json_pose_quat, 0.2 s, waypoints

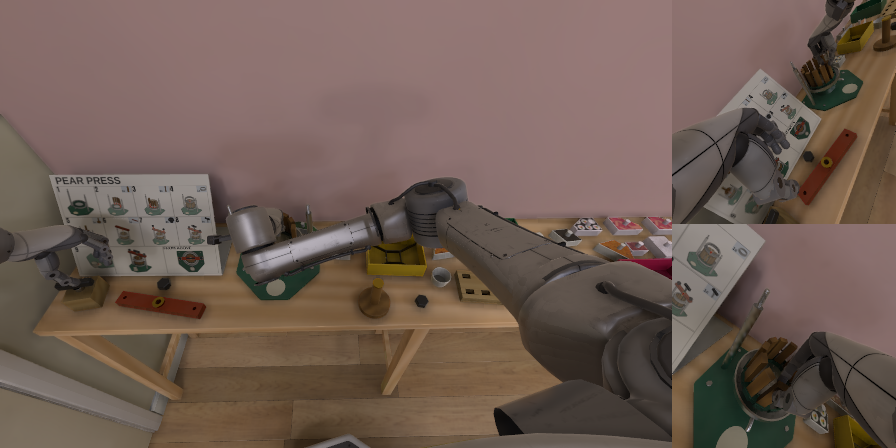R 643 22 983, 6 -3 -100, 96 -26 7, 3, tips 16 36 134, 18 62 136, 7 49 67, -11 47 60. L 607 402 1057, 0 0 -100, -72 70 0, 48, tips 13 -18 134, 24 -83 136, 6 -83 135, -11 -84 131. Base. Head -15 48. Camera 133 -18 1598, 64 -18 -75, -26 -97 0
{"right": {"position": [0.643, 0.022, 0.983], "rotation": [0.031, 0.794, 0.607, 0.015], "gripper": 0.003, "thumb": [0.016, 0.036, 0.134], "index": [0.018, 0.062, 0.136], "middle": [0.007, 0.049, 0.067], "ring": [-0.011, 0.047, 0.060]}, "left": {"position": [0.607, 0.402, 1.057], "rotation": [0.002, 0.390, -0.921, 0.000], "gripper": 0.048, "thumb": [0.013, -0.018, 0.134], "index": [0.024, -0.083, 0.136], "middle": [0.006, -0.083, 0.135], "ring": [-0.011, -0.084, 0.131]}, "base": [0.000, 0.000, 0.000], "head": [-0.263, 0.839]}

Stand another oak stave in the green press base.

{"right": {"position": [0.643, 0.022, 0.987], "gripper": 0.007, "thumb": [0.016, 0.032, 0.133], "index": [0.018, 0.067, 0.135], "middle": [0.007, 0.048, 0.069], "ring": [-0.011, 0.046, 0.062]}, "left": {"rotation": [0.002, 0.390, -0.921, -0.001]}, "head": [-0.260, 0.838]}
